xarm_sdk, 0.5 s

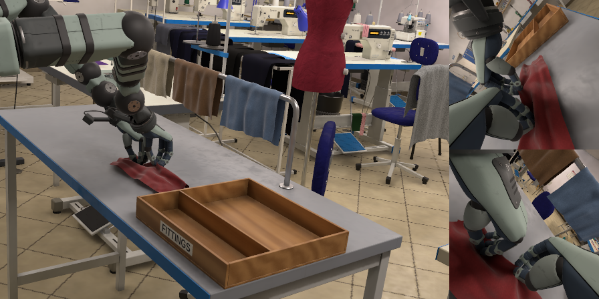R 567 -28 861, 0 0 -100, 99 12 0, 0, tips 13 37 102, 18 48 104, 3 47 104, -11 44 102. L 551 37 842, 6 -12 -99, -49 86 -13, 0, tips 12 -36 103, 17 -46 105, 3 -46 105, -10 -40 102. Base. Camera -175 -1245 1354, 59 75 -30, 80 -60 9
right.set_servo_cartesian([567.0, -28.3, 861.1, 179.9, -0.1, 97.1])
right.set_gripper_position(0)
right.move_thumb(13.1, 37.1, 102.1)
right.move_index(17.6, 47.6, 104.5)
right.move_middle(3.3, 46.7, 104.1)
right.move_ring(-10.5, 44.1, 101.8)
left.set_servo_cartesian([550.9, 36.5, 842.4, -172.5, -0.6, -150.7])
left.set_gripper_position(0)
left.move_thumb(12.0, -36.1, 102.8)
left.move_index(17.2, -45.5, 105.3)
left.move_middle(3.3, -46.2, 105.2)
left.move_ring(-10.3, -40.1, 102.2)
base.move(0.0, 0.0, 0.0)

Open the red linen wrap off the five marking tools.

right.set_servo_cartesian([560.1, -23.1, 864.0, 179.9, -0.1, 97.1])
right.move_thumb(13.7, 43.7, 99.2)
right.move_index(17.1, 41.7, 102.3)
right.move_middle(3.4, 45.1, 103.4)
right.move_ring(-10.5, 44.6, 101.8)
left.set_servo_cartesian([549.8, 37.9, 836.6, -173.0, -0.7, -150.8])
left.set_gripper_position(6)
left.move_thumb(13.0, -32.1, 104.5)
left.move_index(17.2, -45.8, 105.3)
left.move_ring(-10.3, -40.0, 102.2)
base.move(0.1, 0.2, 0.0)
